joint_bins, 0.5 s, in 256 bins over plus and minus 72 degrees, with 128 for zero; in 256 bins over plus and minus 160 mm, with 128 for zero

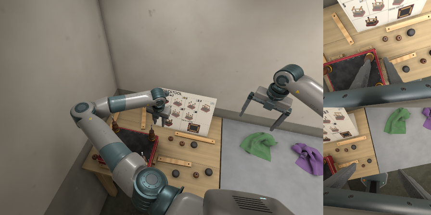R joints 113 9 -90 80 -68 97 -108, 603 31 516, 0 0 -100, 0 -100 0, 128. L joints 74 82 -74 123 -97 87 53, 466 475 280, 10 2 -99, 22 -97 0, 41. Torso joints 839. Base. Camera -55 121 1176, 54 35 -76, 57 -82 3

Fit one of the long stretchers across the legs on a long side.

128 128 128 128 128 128 128 255 132 112 124 119 126 134 171 81 128 128 128 128
